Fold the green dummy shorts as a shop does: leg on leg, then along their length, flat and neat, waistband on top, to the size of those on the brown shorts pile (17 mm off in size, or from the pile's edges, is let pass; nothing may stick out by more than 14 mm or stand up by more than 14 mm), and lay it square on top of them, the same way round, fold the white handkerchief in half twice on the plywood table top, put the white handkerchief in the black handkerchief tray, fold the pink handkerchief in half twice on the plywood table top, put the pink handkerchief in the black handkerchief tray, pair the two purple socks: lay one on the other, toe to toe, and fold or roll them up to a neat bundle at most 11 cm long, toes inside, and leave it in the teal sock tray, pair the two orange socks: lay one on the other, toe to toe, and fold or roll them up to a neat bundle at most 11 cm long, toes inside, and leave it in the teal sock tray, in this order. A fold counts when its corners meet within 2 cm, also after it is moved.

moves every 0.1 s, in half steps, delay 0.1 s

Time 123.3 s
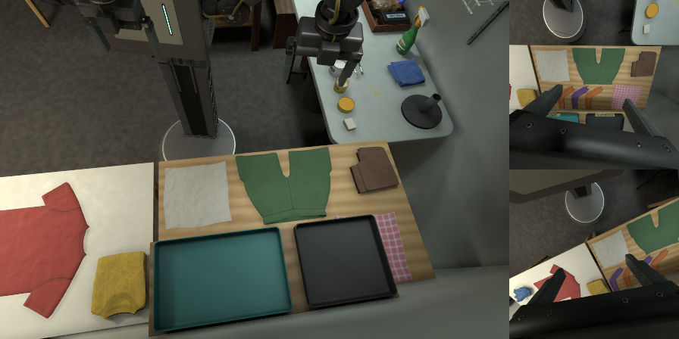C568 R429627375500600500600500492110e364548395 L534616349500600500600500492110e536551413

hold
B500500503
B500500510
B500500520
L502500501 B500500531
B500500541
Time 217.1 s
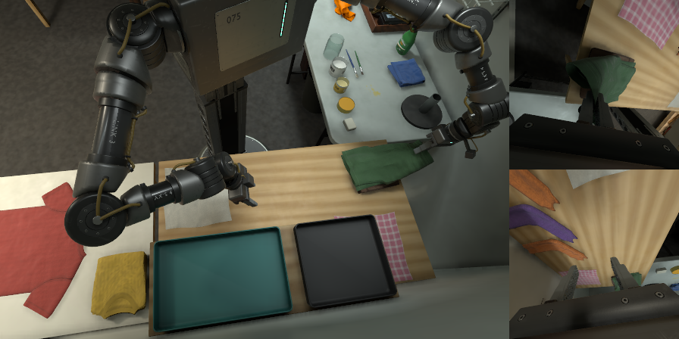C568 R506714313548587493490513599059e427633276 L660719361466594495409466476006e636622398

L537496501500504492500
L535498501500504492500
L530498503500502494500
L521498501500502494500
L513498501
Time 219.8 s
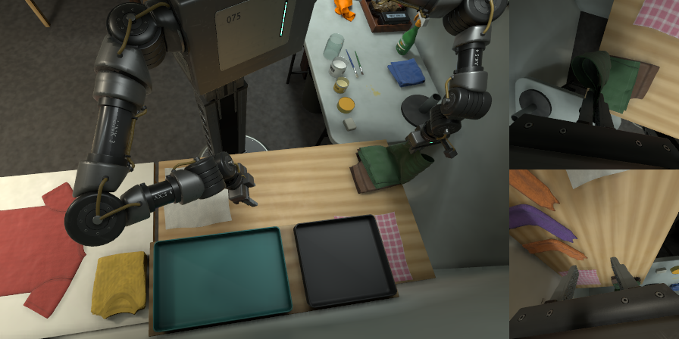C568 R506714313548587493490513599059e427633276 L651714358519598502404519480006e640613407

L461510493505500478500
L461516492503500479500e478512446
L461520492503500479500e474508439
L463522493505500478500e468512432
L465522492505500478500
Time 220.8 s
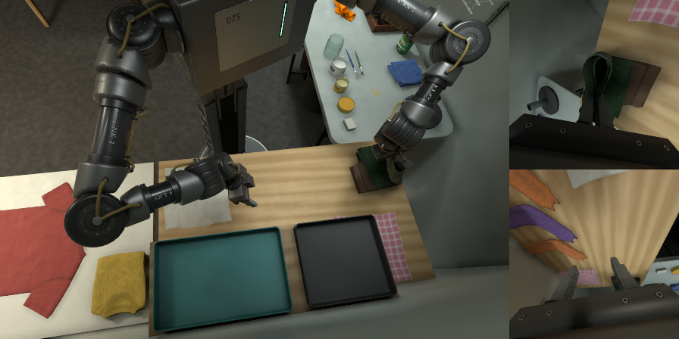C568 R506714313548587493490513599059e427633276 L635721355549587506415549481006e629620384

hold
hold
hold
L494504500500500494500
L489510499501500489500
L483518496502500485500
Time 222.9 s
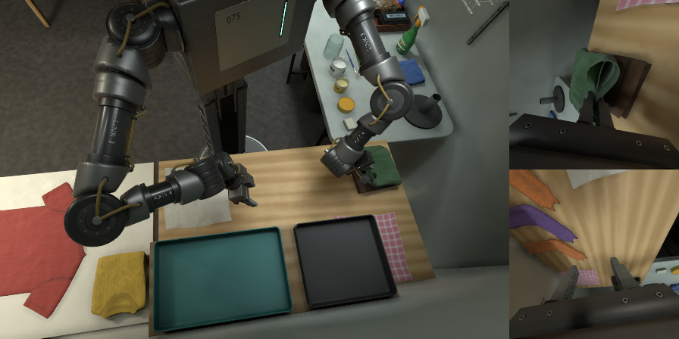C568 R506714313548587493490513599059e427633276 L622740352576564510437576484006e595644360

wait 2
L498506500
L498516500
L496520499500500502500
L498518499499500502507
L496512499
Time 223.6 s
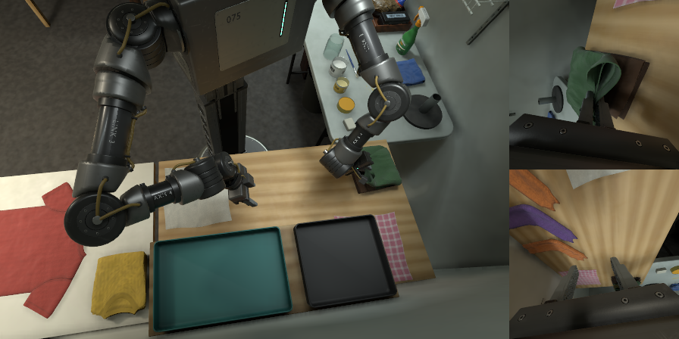C568 R506714313548587493490513599059e427633276 L622742352575565510437576484006e594646361

hold
hold
hold
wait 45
L500500500500500502513
hold
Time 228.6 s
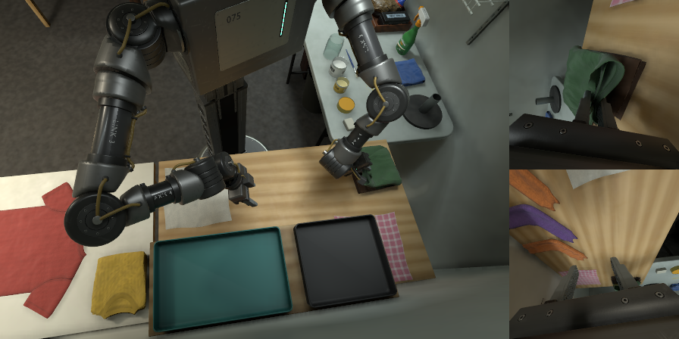C568 R506714313548587493490513599059e427633276 L621744352575565510436575484013e594647361

L500500500500500500500
hold
L498500500
L489500499500500502500
L476502496500500506500
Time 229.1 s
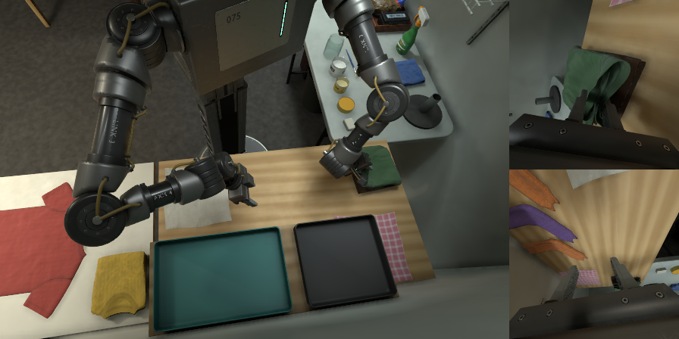C568 R506714313548587493490513599059e427633276 L621744352575566510436575484026e594647361

L471504493500500508500
L469502493500500508500
L466502494498500509500
L461500493498500509500
L459500492498500509500
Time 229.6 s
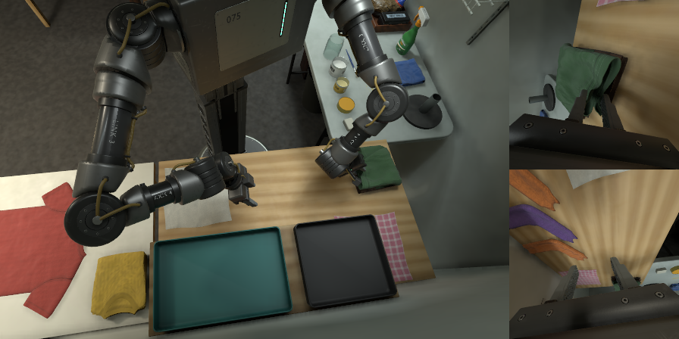C568 R506714313548587493490513599059e427633276 L613745350570571509431570484026e593646360

L459496492499500511500
L469486493498500515500
L480474495498500517500
L489466497497500519500
L489466499497500519500
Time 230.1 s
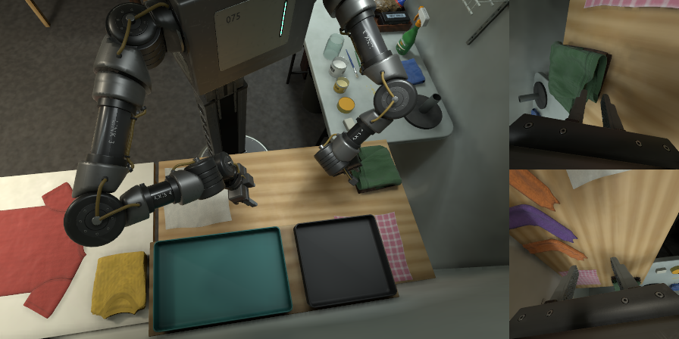C568 R506714313548587493490513599059e427633276 L605741349561579508423562483026e595642359

L489466499497500519500
L489468497499500519500
L493478498499500513500e525468508
hold
hold
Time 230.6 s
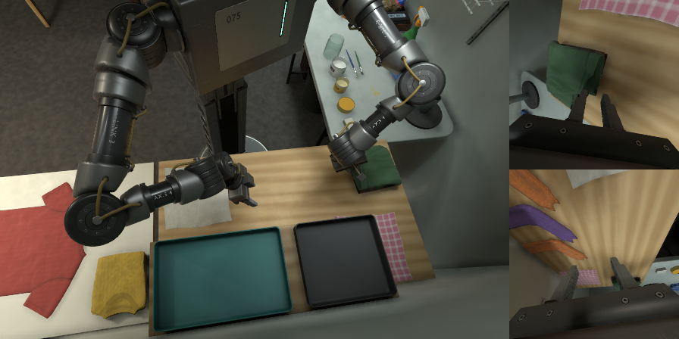C568 R506714313548587493490513599059e427633276 L603734348550587506415550482026e606631362

hold
L507498504498500507497
L517494508495500514492
L529488515493500522500
L536484518491500531495
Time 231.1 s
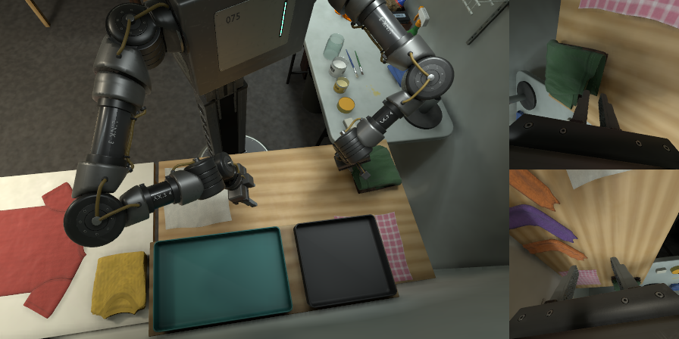C568 R506714313548587493490513599059e427633276 L605733349544590505412544481018e610629365

L540482519491500535500e598472607
L539482517490502534496e590482617
L540482519490502534500e576486617
L540482519490502534500
L540482519490500534500
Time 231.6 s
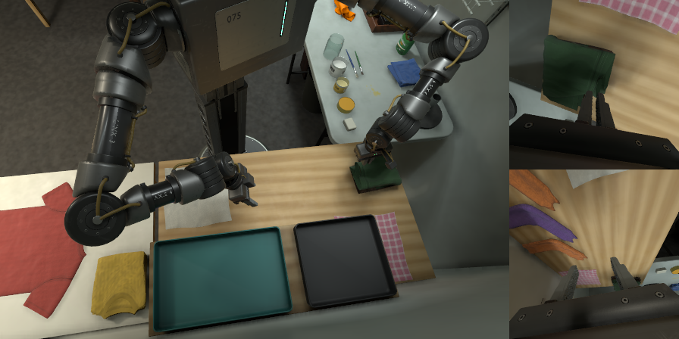C568 R506714313548587493490513599059e426633276 L615729353517599498403516480008e632623389

L537482517490500534492
L530486513491502529500
L523490509493502520500
L514494505497500511500
hold
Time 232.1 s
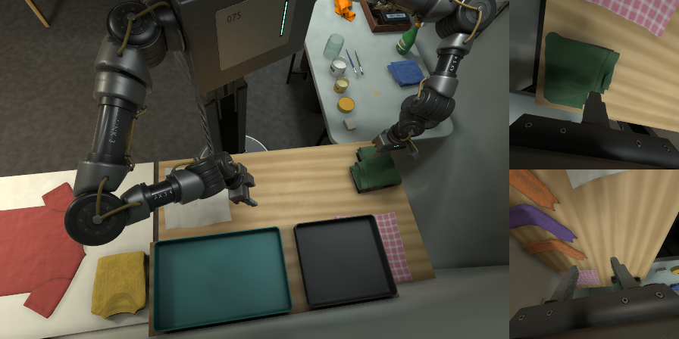C568 R506714313548587493490513599059e426633276 L623725357493599491402492480000e641620410

hold
hold
hold
L467516484501500506500
L436530467503502512500
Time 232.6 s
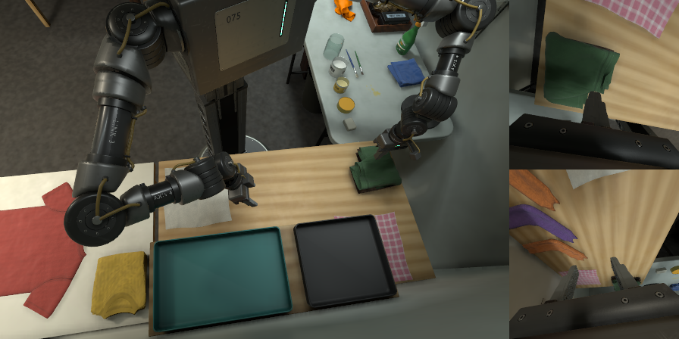C568 R506714313548587493490513599059e427633276 L623725357492599491402491480000e641620411

L422540460506502515500
L428540463506500517500
L443542471506500517500
L460544479504500515500
L476548488502502510500
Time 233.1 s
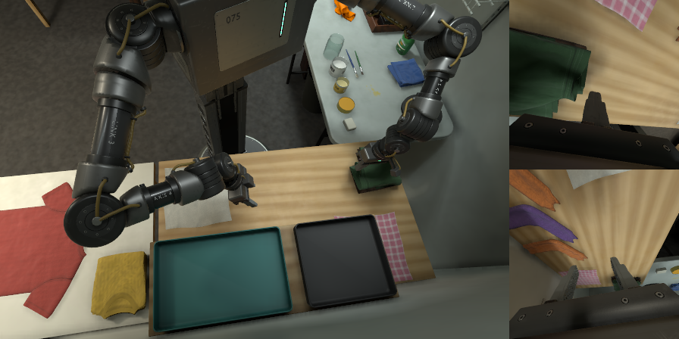C568 R506714313548587493490513599059e427633276 L606735348479598496404479480000e635628399

L488552493
L490556494
L493554496
L495548497e482530486
L500540500e486520487
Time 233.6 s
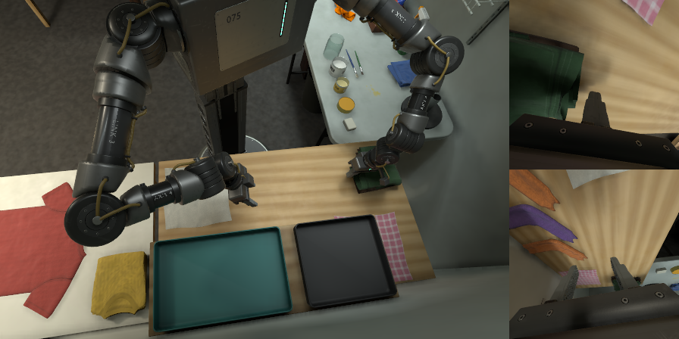C568 R506714313548587493490513599059e427633276 L603749346476597497405476480000e630638393

L509526502e492512494
L518514506
L522504505
L520502505
L517500504
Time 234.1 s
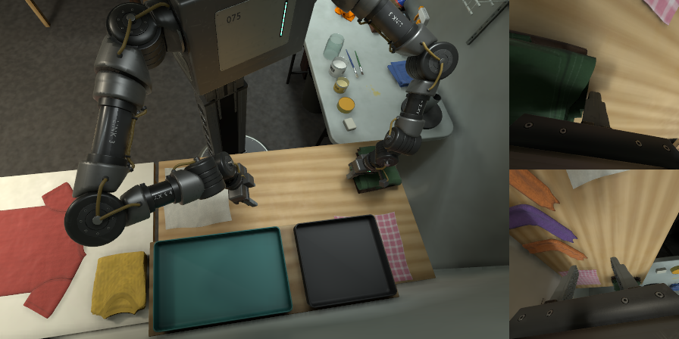C568 R506714313548587493490513599059e427633276 L606754347476597497405476481000e628641392

L515500502
L515500502
L511500503
L507498502
hold
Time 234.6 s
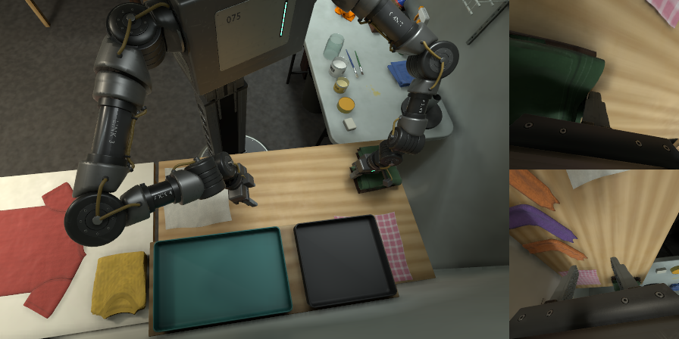C568 R506714313548587493490513599059e427633276 L609754348476597497405476481000e628641393

hold
hold
L489496497
L481488497
L484466500500500494500
L496446507501500489500
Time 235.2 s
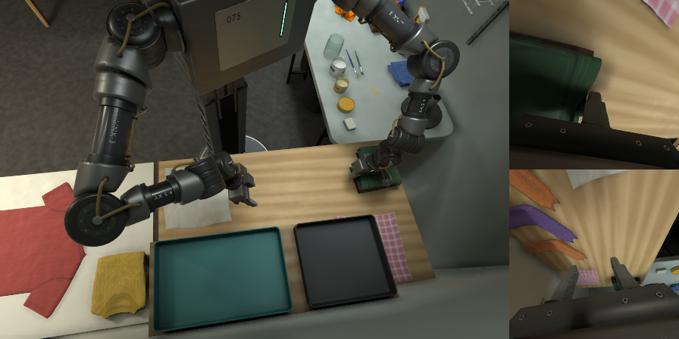C568 R506714313548587493490513599059e427633276 L607753347476597497405476480000e629640393

L503430512502500485500
L506426517502500485500
L516434521503500487500
L527448524504500491500
L542460528502500491500
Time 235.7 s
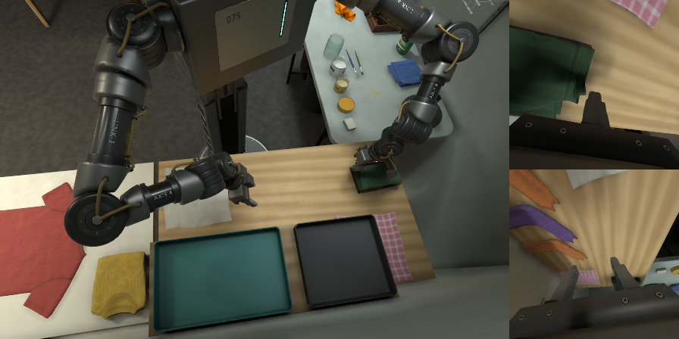C568 R506714313548587493490513599059e427633276 L608737351487599498403487480000e634629397

L549470529502500491500
L534482520
hold
hold
hold
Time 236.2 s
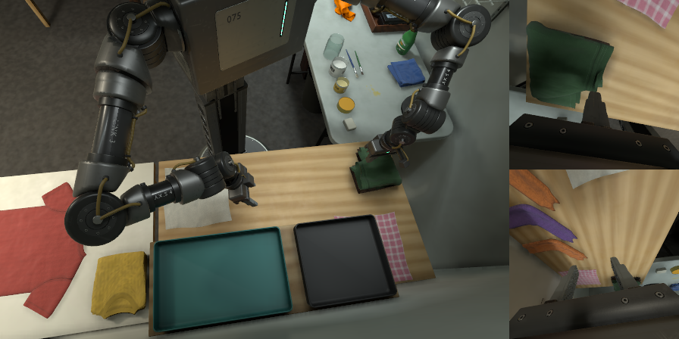C568 R506714313548587493490513599059e427633276 L617730356493600499402493480000e637623402

L500500500
hold
L502512501500500498500
L506534499500500494500
L507552496502500491500
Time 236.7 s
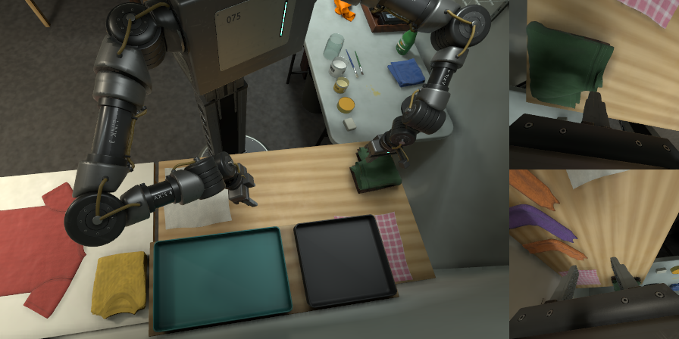C568 R506714313548587493490513599059e427633276 L617731356493600499402493480000e637623402

L509558494501500489500
L505558495500500492500e481534474
L493558496
L485548498
L481534499
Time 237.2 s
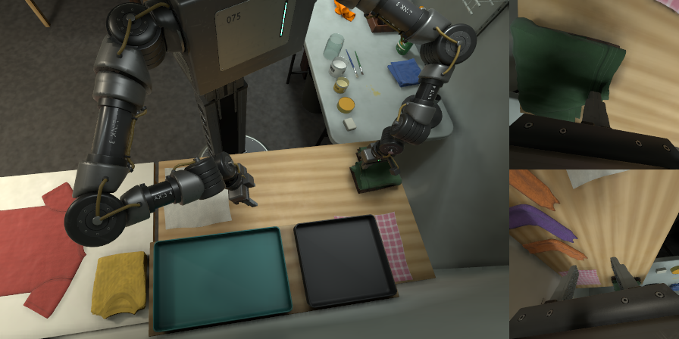C568 R506714313548587493490513599059e427633276 L618745354500600500402500480000e633632396

L483520496
L487512497
L493496496
L497476497
L499462496
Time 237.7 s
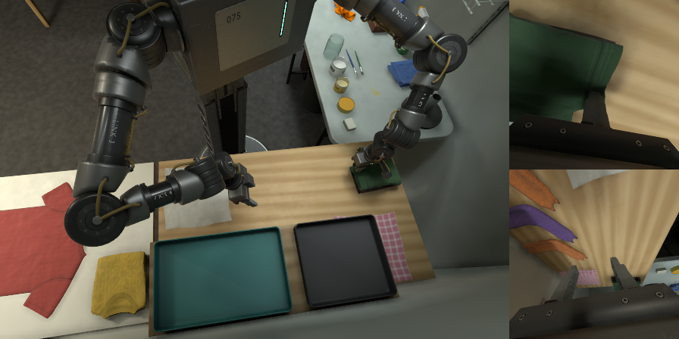C568 R506714313548587493490513599059e427633276 L614750354500600500402500480000e631636394

L500458498
L504466483
L513480453
L521492430
L523496422
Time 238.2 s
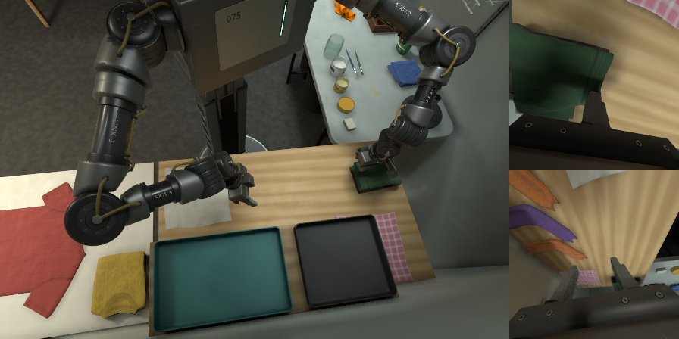C568 R506714313548587493490513599059e427633276 L615742350500600499402500480000e631631392

L519506437
L509522465
L503538489
L501544498
L502536500
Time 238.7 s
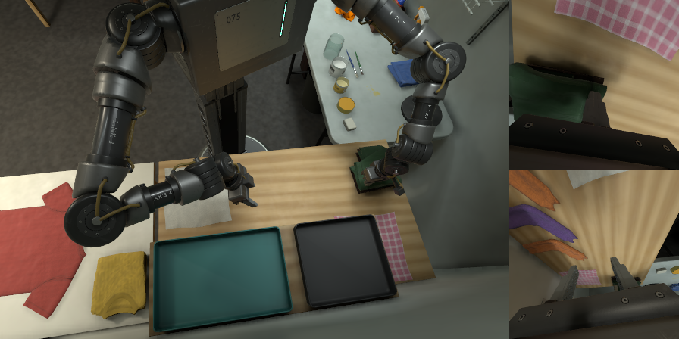C568 R506714313548587493490513599059e427633276 L619745337499600500402500480000e624635383

L500520498
L500496500
L500472502
L499456504
L500450506
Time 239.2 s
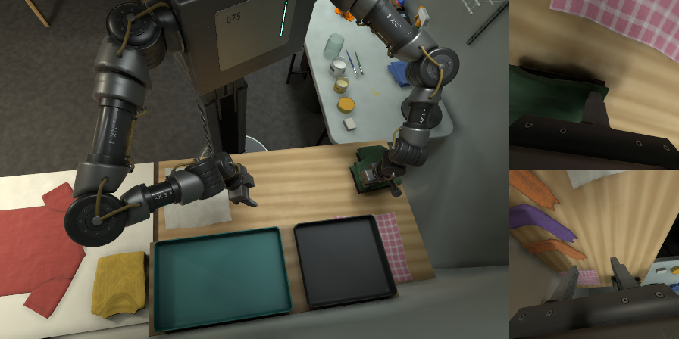C568 R506714313548587493490513599059e427633276 L619748337500600500402500480000e623637382

L500446515
L502438531501500504500e535450532
L503434543500500506500e541444547
L507432550500500508500
L504446540500500506500
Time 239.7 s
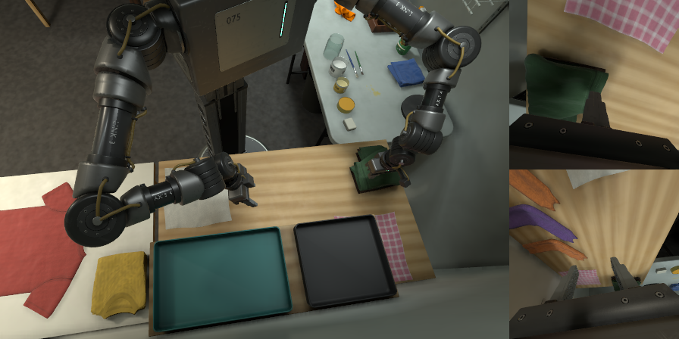C568 R506714313548587494490513599059e427633276 L619734342498600499402498480000e631625389

L501472520
L499492504500500502500
hold
hold
L528510497500500498500
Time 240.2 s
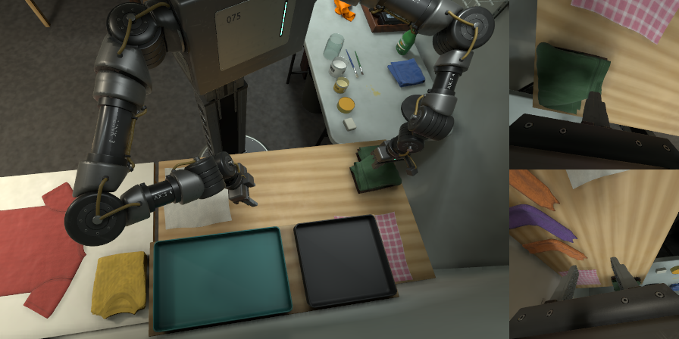C568 R506714313548587493490513599059e427633276 L620726347495600499402495480000e635620396

L557518496497500497500
L573522494497500497500
L573522494497500497500
L572522492497500495500
L572522492497500495500
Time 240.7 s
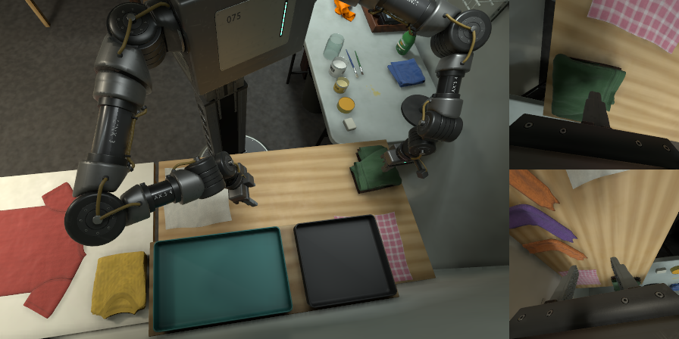C568 R506714313548587493490513599059e427633276 L632730346497600498402496480000e635623396

L570520492497500495500
L568524493497500495500
L556542494
L542558493
L522556496
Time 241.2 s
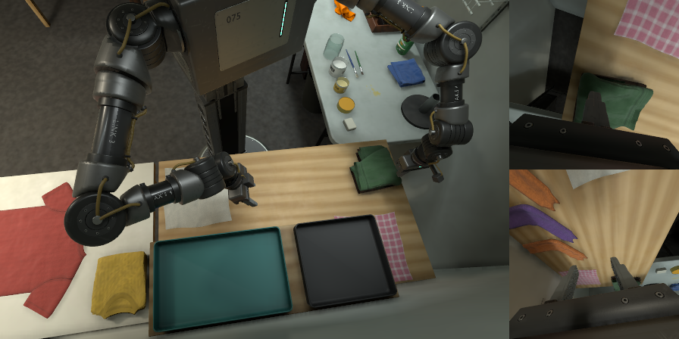C568 R506714313548587493490513599059e427633276 L649737344500600495402499480000e632629393

L508542498
L500532500
L498528500
L499518502
L500506500
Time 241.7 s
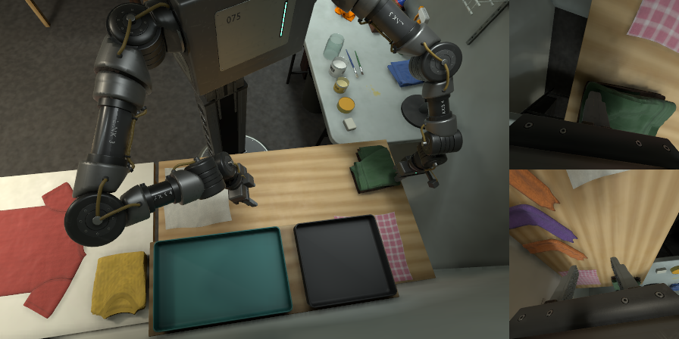C568 R506714313548587493490513599059e427633276 L652748343500600495402500480000e627638388

L500484500
L496462501
L496448501
L493448504498500500510
L478450510497500503509
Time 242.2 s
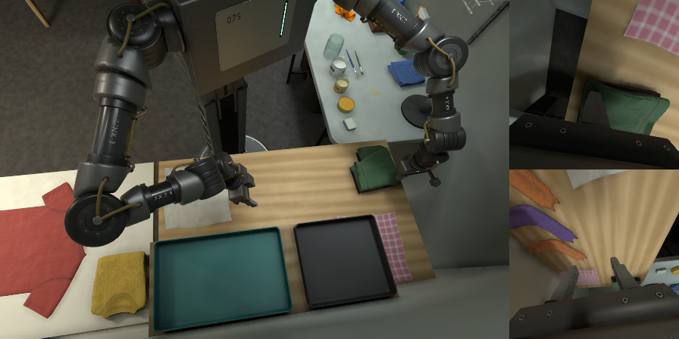C568 R506714313548587493490513599059e427633276 L652743343501600495402500480000e630634390

L466454519493500506516
L457456524494500508500
L455456524492500508516
L454456522492500508500e524464554
L454454522492500508508
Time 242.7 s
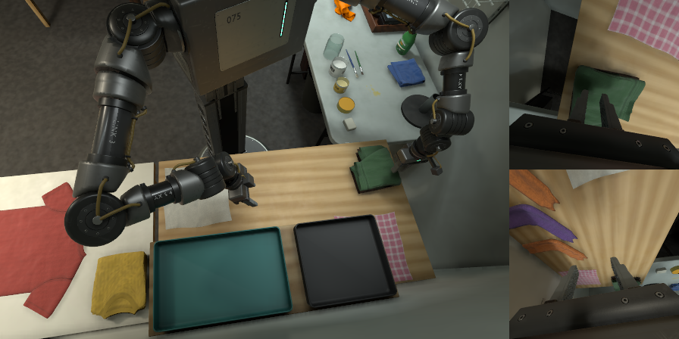C568 R506714313548587493490513599059e427633276 L643731348497599490402495480024e638624403

L452454523492500508500
L455456524493500506508
L455456524492500508500
L458460521494500508500
L472472513495500505500
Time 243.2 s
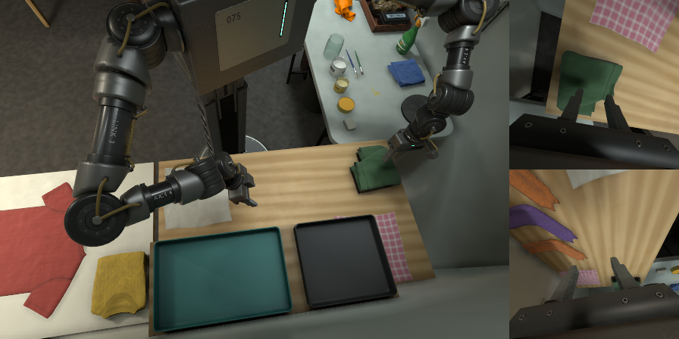C568 R506714313548587493490513599059e427633276 L632720354491598483403488481040e642617416

hold
L498500500
L500502500
hold
L496500501500496500500
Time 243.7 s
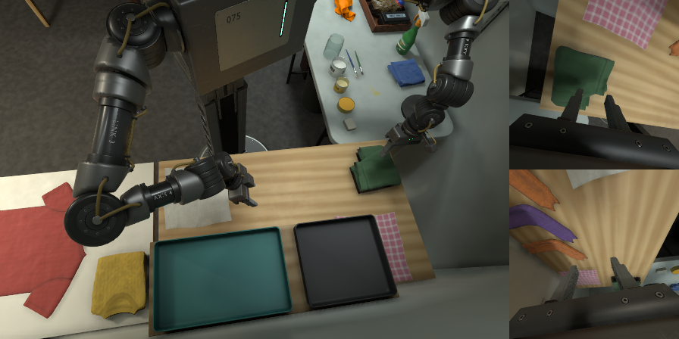C568 R506714313548587493490513599059e427633276 L628716355489597481403485481040e643615420

R502500500499498502500 L489500499500488502500
R503500497497496505500 L478500495501480504500
R504502493498494507500 L471500491501470504500
R504502493498492507497 L465500491501464506500
R504502493496492507500 L462500489501462506500
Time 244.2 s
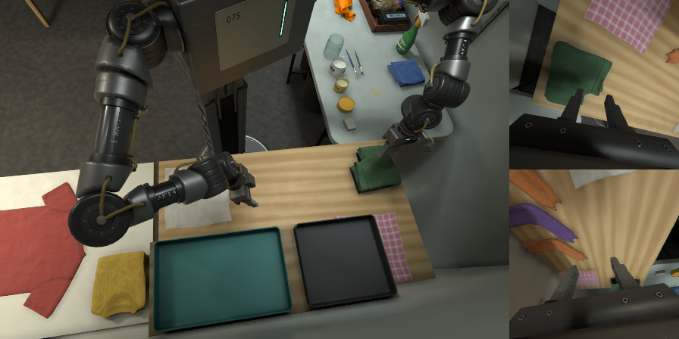C568 R507714313546588493487514598059e430632276 L625717355489597480407483469040e643616420

R505502495496492507500 L461498492501462506500
R505502495496492507500 L463498491501462506500
R505502495496492507500 L463500491501462506500e495506481
R504502493496494507500 L462500489501462506500e496500478
R505502495498494509496 L463500491501462506500e494506477
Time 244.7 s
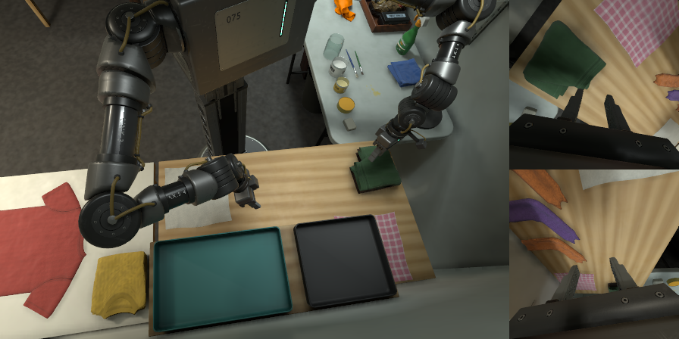C568 R508714311541591494479516596056e436629274 L615716352492597478423480439040e642619417

R505502495498492509500 L465500491501462506500
R507500494496492507500 L463500491501462506500
R505502495496492507500 L463500491501462506500
R505502495496492507497 L463500491503462505500
R505502495498492507500 L462498489503462505500
